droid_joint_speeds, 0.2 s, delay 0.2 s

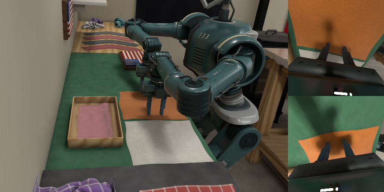R joints 85 27 -91 128 -95 91 11, 298 -53 22, 0 -1 -100, -100 -1 0, 40. L joints 83 46 -89 136 83 -91 0, 301 137 20, 1 0 -100, -100 0 -1, 40. Torso joints 320. Base. Camera 538 1061 535, -18 -89 -43, -98 16 8

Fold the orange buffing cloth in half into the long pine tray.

[-0.03, 0.00, -0.03, -0.01, -0.04, -0.02, -0.01, 0.63, -0.03, 0.00, -0.03, 0.00, -0.05, 0.02, -0.01, 0.64, 0.000, 0.000, 0.000, 0.00]
